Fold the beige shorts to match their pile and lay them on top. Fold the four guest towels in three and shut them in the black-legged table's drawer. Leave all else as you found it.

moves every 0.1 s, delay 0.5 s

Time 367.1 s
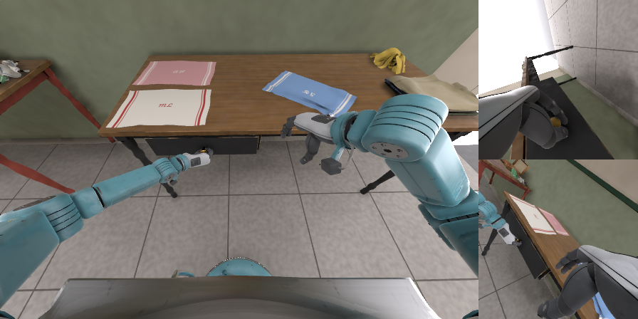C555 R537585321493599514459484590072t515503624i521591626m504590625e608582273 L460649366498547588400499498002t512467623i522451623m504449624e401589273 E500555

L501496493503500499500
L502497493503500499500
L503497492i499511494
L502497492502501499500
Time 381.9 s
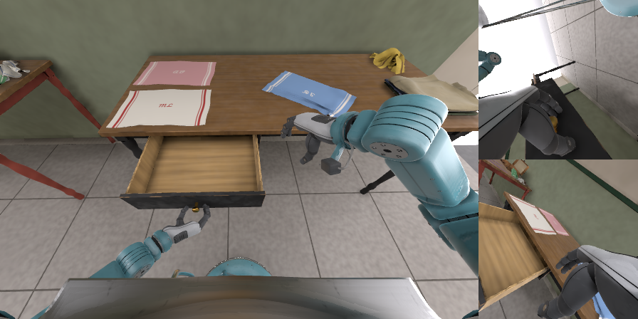C555 R537585322493599514459484590072t515503624i521591626m504590625e608582274 L460650298500544590400499501052t515487625i521420625m504419626e395593206 E500555

L500499497
hold
hold
hold
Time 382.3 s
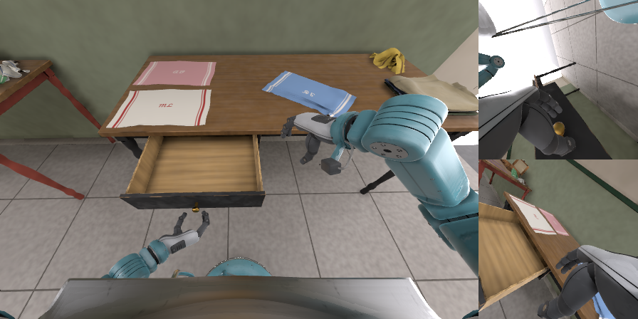C555 R537585322493599514459484590072t515503624i521591626m504590625e608582274 L460648291500544590400499501052t515487625i521420625m504419625e395590200 E500555

R500498500 L500498500
R500492500e499493498 L500493500e500494499
R500484499e499485496 L500485500e500487499
R500477499501500500500e499478495 L500478500501500500500e500482498
R500473499e498476498 L500474500e498480498
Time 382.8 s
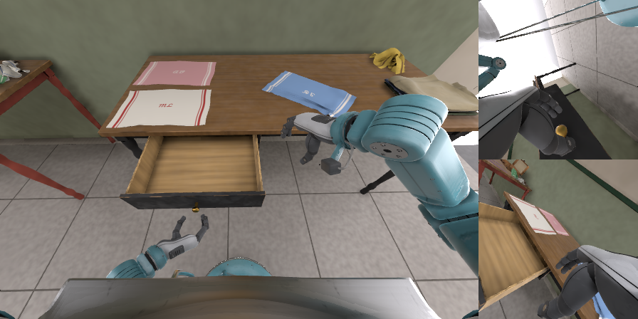C555 R537585322493599514459484590072t515503624i521591626m504590625e608582274 L460647289500544590400499501052t515487625i521420625m504419625e395590199 E500555

R500474500e498476498 L500474500e498480499
R500478500e498477496 L500477500e498480499
R500479500e499478495 L500478500e498480500
R500479500e499478495 L500479500e499481500
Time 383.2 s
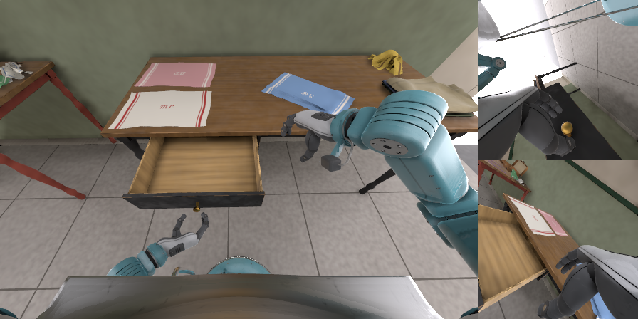C555 R537584324493599515459483590072t515503624i521591626m504590625e608582275 L460647292500543590400499501052t515487625i521420625m504419625e395590201 E500555

R500480500e499478495 L500480500e499481500
R500481500e499479495 L500480500e499481500
R500480500e499479496 L500480500e499481500
R500481501e498479496 L500481500e499481501
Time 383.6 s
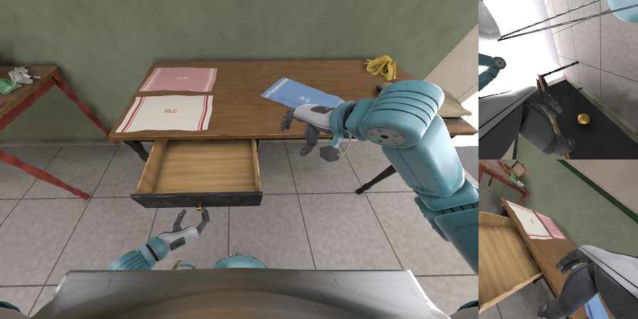C555 R537583327493599515459483589072t515503624i521591626m504590625e607581278 L460645295500543590400498501052t515487625i521420625m504419625e394591204 E500555

R500483501e499480494 L500483500499500500500e500481501
R500489500499500500500e499484493 L500488500e501484501
R500496500
hold
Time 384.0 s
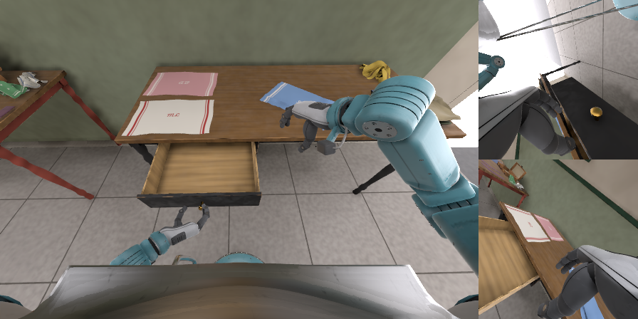C555 R537583331493599515459483590072t515503624i521591626m504590625e606581279 L460646299500543590400498501052t515487625i521420625m504419625e394592207 E500555

hold
hold
L500499499
Rt500501500i500501500m500499500
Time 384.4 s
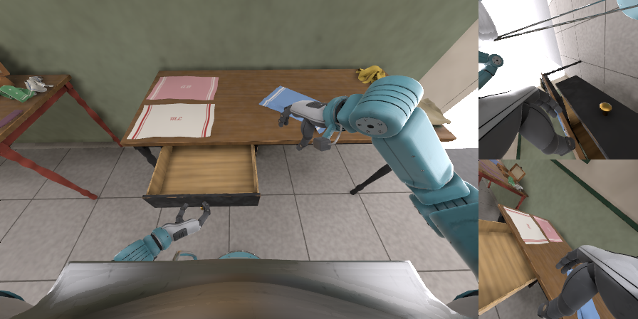C555 R537586333493599514459484590072t515503624i521591626m504590625e606582279 L460648301500544590400498501052t515487625i521420625m504419625e394593210 E500555

R499503502500501500500t500505500i500495500m500495500 L502496506498497498500
R499508506499504500500i500489500 L505491516495492495500
R498512508499505499500t500505500i500490500m500495500 L507488523493488493500
R498513509499506499500t500505500i500496500m500495500 L507487525492487492500
